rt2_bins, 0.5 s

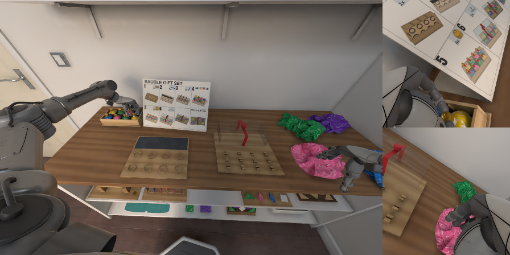R 477 -400 959, 0 0 -100, 100 0 0, 104, tips 9 -10 133, 25 112 135, 6 113 135, -11 113 131. L 706 556 868, 0 0 -100, -83 56 0, 4, tips 17 -37 122, 18 -65 123, 7 -48 68, -11 -46 60. Base. Head 14 42. Camera 136 20 1371, 72 18 -67, 24 -97 0

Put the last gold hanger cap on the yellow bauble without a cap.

0 128 128 128 128 128 128 0 128 128 128 128 128 128 128 128 128 128 128 128 128 128 122 128 128 128 241 128 135 130 127 121 131 128 128 128 128 128 128 128 128 128 128 128
